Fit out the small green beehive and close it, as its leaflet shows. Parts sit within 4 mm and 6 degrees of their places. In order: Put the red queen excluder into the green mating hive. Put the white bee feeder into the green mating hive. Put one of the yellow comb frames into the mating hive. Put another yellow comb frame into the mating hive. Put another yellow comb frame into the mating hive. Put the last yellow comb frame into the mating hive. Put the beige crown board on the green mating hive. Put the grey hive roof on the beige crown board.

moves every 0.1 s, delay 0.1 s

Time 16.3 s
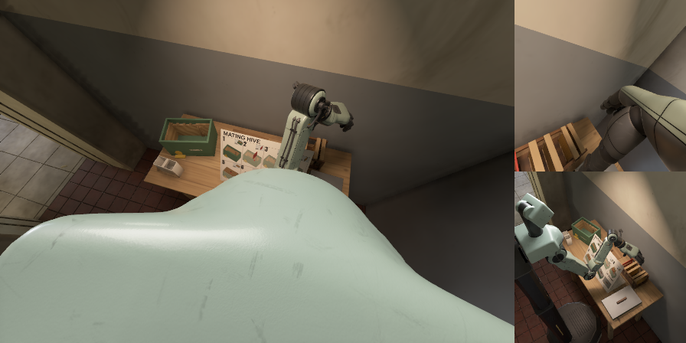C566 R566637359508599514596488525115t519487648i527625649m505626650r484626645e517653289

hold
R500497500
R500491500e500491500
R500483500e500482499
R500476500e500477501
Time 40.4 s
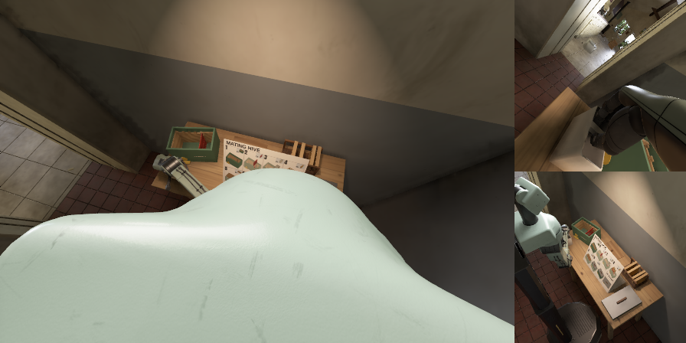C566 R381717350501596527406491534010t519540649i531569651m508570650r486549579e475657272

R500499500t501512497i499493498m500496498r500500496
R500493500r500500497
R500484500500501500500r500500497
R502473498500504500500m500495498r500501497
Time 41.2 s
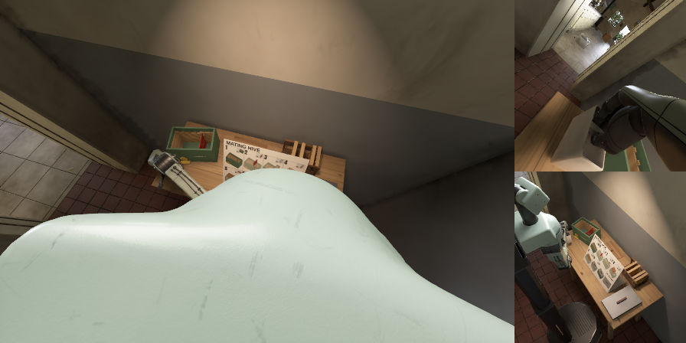C566 R385699348505596527412491547009t519540649i531568651m509570650r486550570e477658268

R522457509499519498500
R523460514500519498500
R524464518500519498500t502512497r500501499
R525469523499519499500
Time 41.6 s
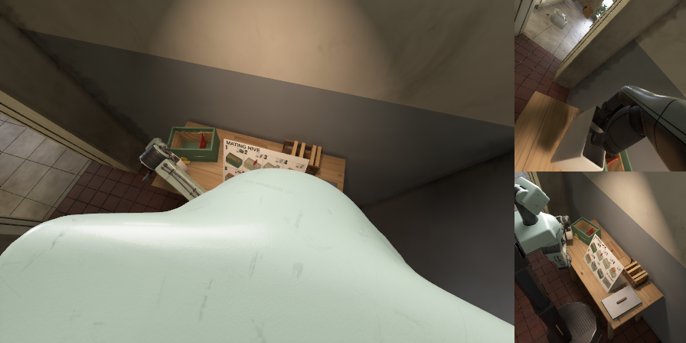C566 R395680352513596523429492570009t519540649i531568651m509570650r486551568e474657271

R525471527499520499500
R525476530499520498500
R525479533500519498500
R525483535500519499500
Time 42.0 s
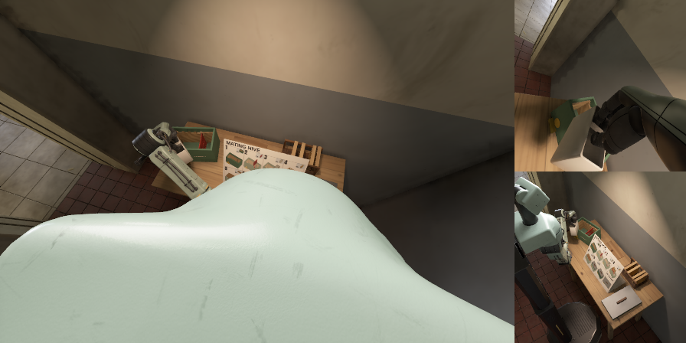C566 R406669364520597517452494588009t519541649i531568651m509570650r486551567e469653279

R525487536499519499500
R524493538499519499500
R523499539500519499500
R522507538500518499500
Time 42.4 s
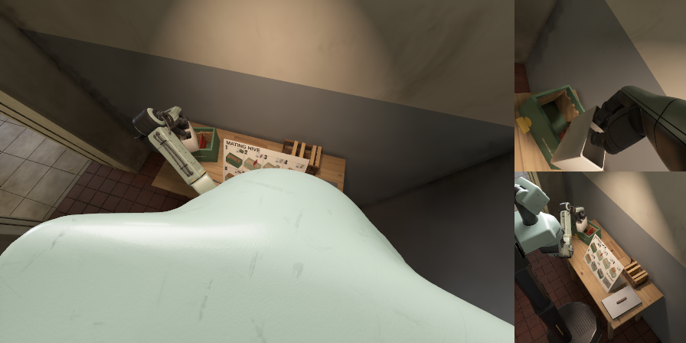C566 R417665380524597509479496598009t519541649i531568651m509570650r486551567e465646290

R519513535500516499500
R514518526500512500500
R509520516501508500500
R504517507
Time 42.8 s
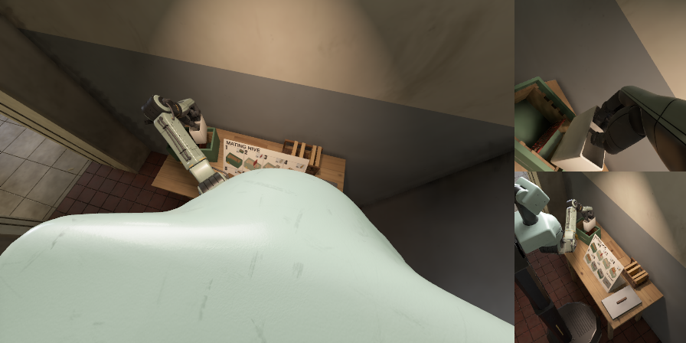C566 R425671392526597502501497600009t519541649i531568651m509570650r486551567e464642296

R501513501
R500508500
R500504500500500500500
R500502500
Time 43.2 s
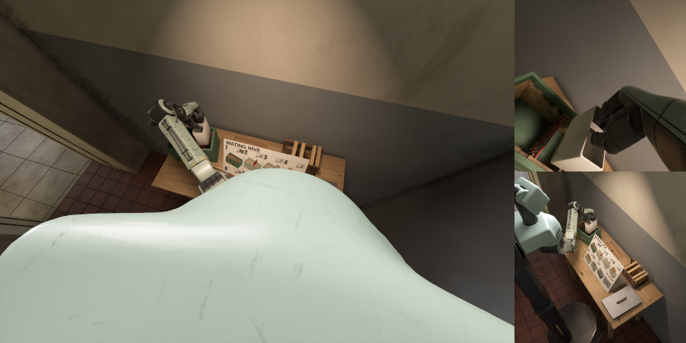C566 R425677394526596503503496600009t519541649i531568651m509570650r486551567e465643296

hold
hold
hold
hold
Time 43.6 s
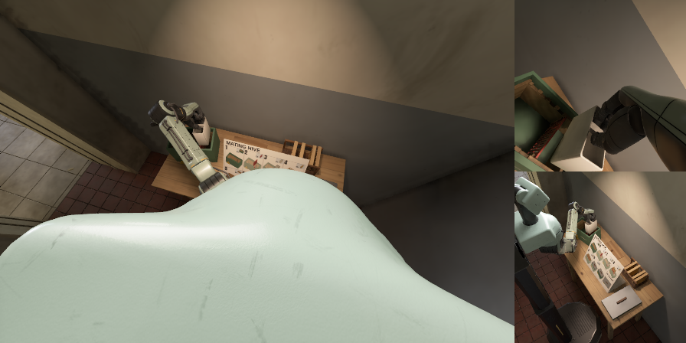C566 R425677394526596503503497600009t519541649i531568651m509570650r486551567e465643296

R500500500500502501500
R500501500500503502500
R500501500500504502500
R500502500500504501500
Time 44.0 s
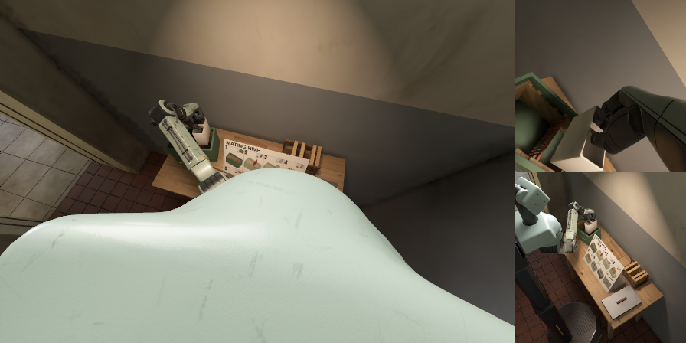C566 R425678394524597502507497600009t519541649i531568651m509570650r486551567e465643296

R499506500
R500511499t503512496
R500513499
R500513500500500501500
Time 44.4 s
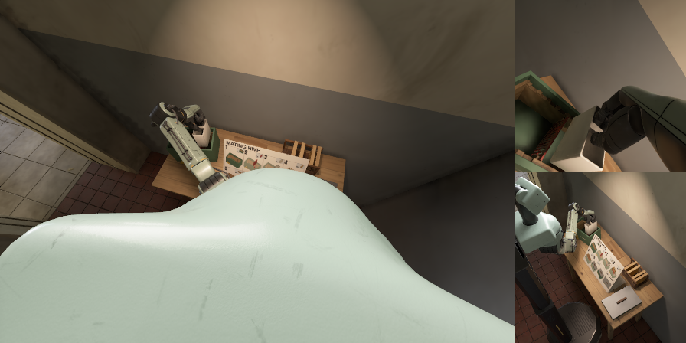C566 R425682393524597501509497600009t520541649i531568651m509570650r486551567e465643296

R501511500
R501508500
R500506500
R500506500
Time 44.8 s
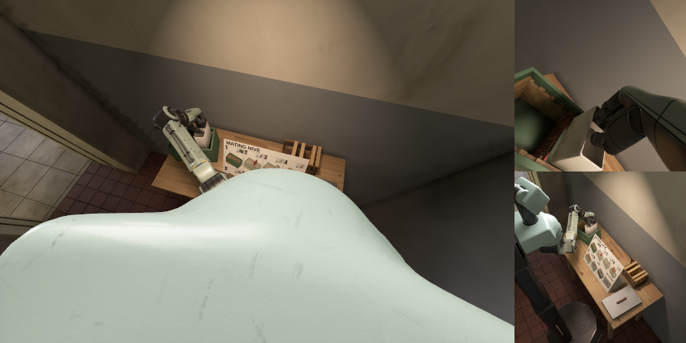C566 R425686394523597501509497600009t520541649i531568651m509570650r486551567e465643295

R501504501
hold
R501500502
hold
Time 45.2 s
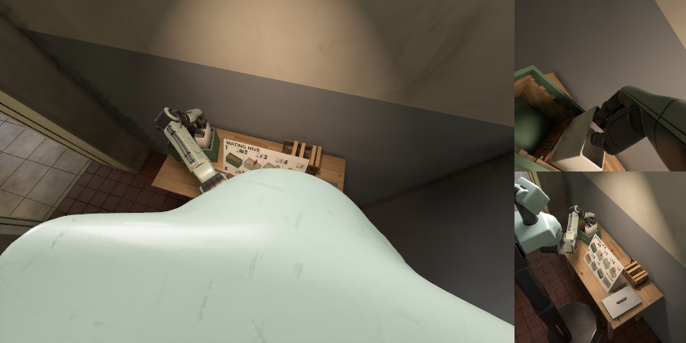C566 R425687394523597501509497600009t520541649i531568651m509570650r486551567e466643295

R501501500501500500500
R501502497503500500500
R501503495504500500500
R501503496503500500500
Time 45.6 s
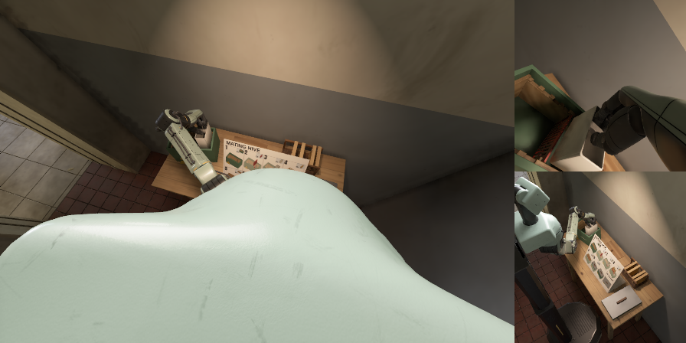C566 R426688393523597505509493599009t520541649i531568651m509570650r486551567e467645293

R501507498
R500513499
R500520499
R500525500
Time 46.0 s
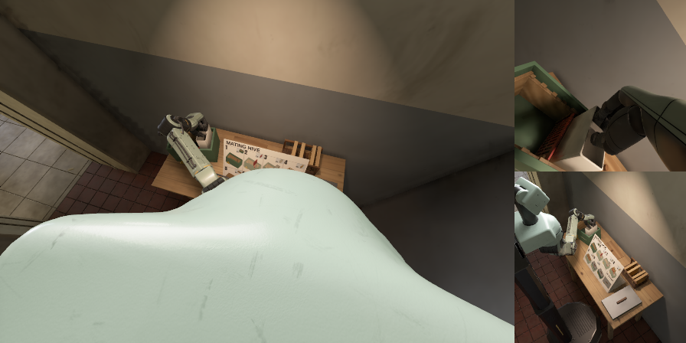C566 R426694393523597505509492599009t520541649i531568651m509570650r486551567e467646292

R500528499
R500527500501500500500
R500527500
R500527500
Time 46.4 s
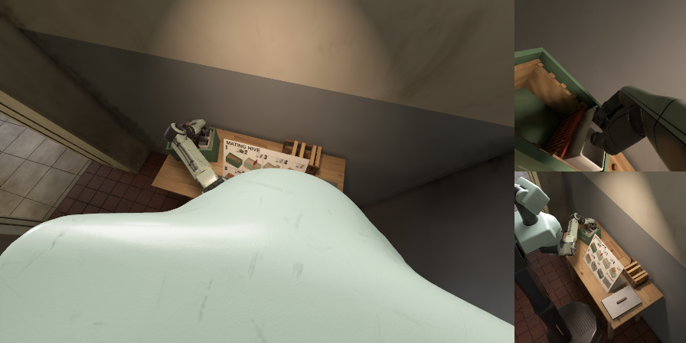C566 R426707393524597506509492599009t520541649i531568651m509570650r486551567e467646292

R500520500
R500512499
R500506499
R500504499
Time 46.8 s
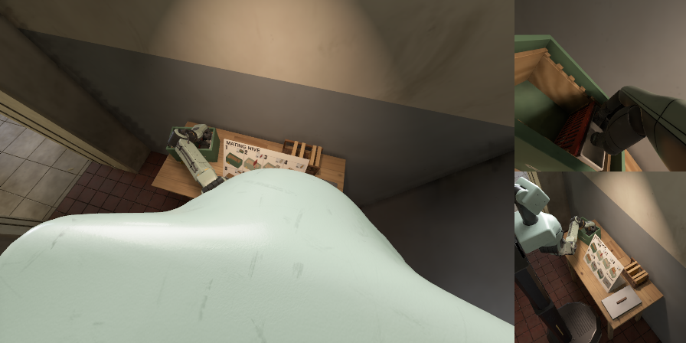C566 R426713393524597506509492599009t520541649i531568651m509570650r486551567e467646292

hold
hold
hold
R501500500t501506499i499497499m500498500
R501501500t501500500i500500501m500499500
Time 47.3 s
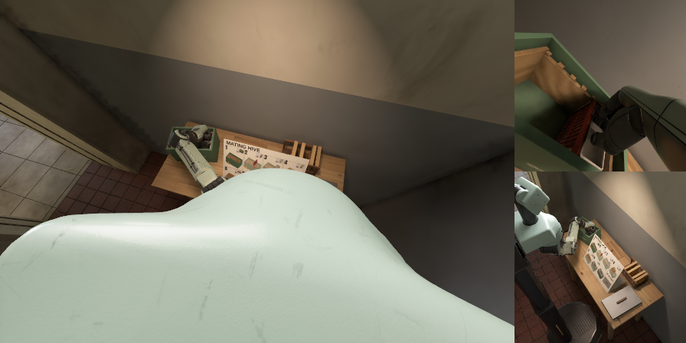C566 R426714393524597506509492599010t520540649i531568651m509570650r486551567e467646292

R500500500t500499500i500501500m500501500
hold
R500500500t500500499i500501499m500501499
Rt500499500i500502500m500502500
Rt500495500i500505500m500505500r500500501
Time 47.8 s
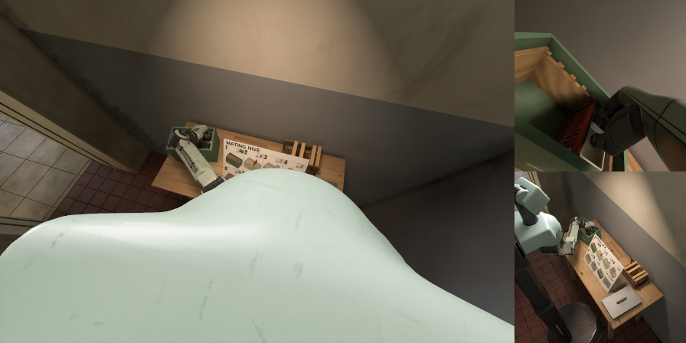C566 R426714393524597506509492599013t520538649i532570651m509571650r486551567e467646292

Rt500493500i499509499m500506500r500498505
Rt500496500i499507499r500497508
Rt500500499r500497508
R500499500t500502500i500501500r500499506
